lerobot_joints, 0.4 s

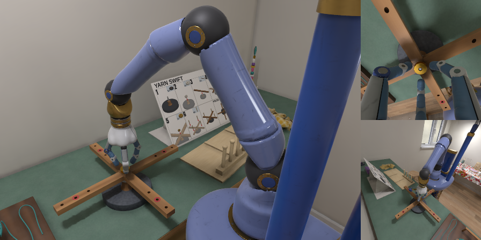R joints -30 24 -11 108 7 48 160, 468 161 943, 0 2 -100, -82 -57 -2, 42, tips 0 -29 146, 26 14 147, -25 15 147. Torso joints 530. Base. Camera -169 472 1471, 67 -58 -47, -65 -76 1
{"j1.pos": -29.9, "j2.pos": 24.3, "j3.pos": -10.8, "j4.pos": 108.0, "j5.pos": 7.3, "j6.pos": 47.7, "j7.pos": 160.2, "grip.pos": 30, "thumb_x.pos": 0.0, "thumb_y.pos": -28.9, "thumb_z.pos": 146.3, "index_x.pos": 25.7, "index_y.pos": 14.2, "index_z.pos": 146.5, "middle_x.pos": -25.2, "middle_y.pos": 15.1, "middle_z.pos": 146.5, "t1.pos": 529.8, "forward.pos": 0.0, "left.pos": 0.0, "turn_left.pos": 0.0}

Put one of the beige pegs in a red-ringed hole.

{"j1.pos": -24.2, "j2.pos": 9.8, "j3.pos": -12.3, "j4.pos": 125.6, "j5.pos": 4.7, "j6.pos": 35.6, "j7.pos": 144.3, "grip.pos": 30, "thumb_x.pos": 0.0, "thumb_y.pos": -29.1, "thumb_z.pos": 146.2, "index_x.pos": 26.0, "index_y.pos": 14.5, "index_z.pos": 146.6, "middle_x.pos": -25.6, "middle_y.pos": 15.2, "middle_z.pos": 146.1, "t1.pos": 529.7, "forward.pos": 0.0, "left.pos": 0.0, "turn_left.pos": 0.0}
